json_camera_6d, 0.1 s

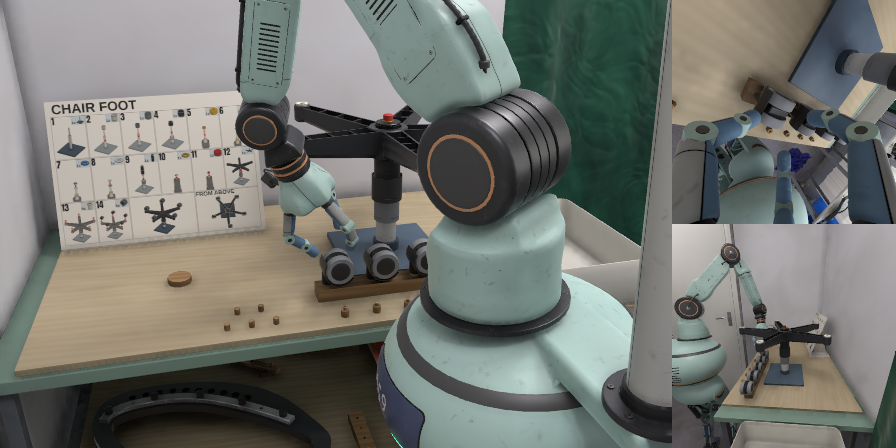R -5 24 1073, 40 72 57, 87 -49 1, 60, tips 0 -38 146, 33 19 146, -33 19 147. Base. Camera 581, -2 -92 -40
{"arm": {"position": [-0.005, 0.024, 1.073], "rotation": [-0.285, -0.495, 0.821, 0.870, -0.492, 0.005], "gripper": 0.060, "thumb": [0.000, -0.038, 0.146], "index": [0.033, 0.019, 0.146], "middle": [-0.033, 0.019, 0.147]}, "base": [0.000, 0.000, 0.000]}

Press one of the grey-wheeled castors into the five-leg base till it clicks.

{"arm": {"position": [-0.006, 0.029, 1.082], "rotation": [-0.250, -0.508, 0.824, 0.881, -0.472, -0.023], "gripper": 0.060, "thumb": [0.000, -0.038, 0.146], "index": [0.033, 0.019, 0.146], "middle": [-0.033, 0.019, 0.147]}, "base": [0.000, 0.000, 0.000]}
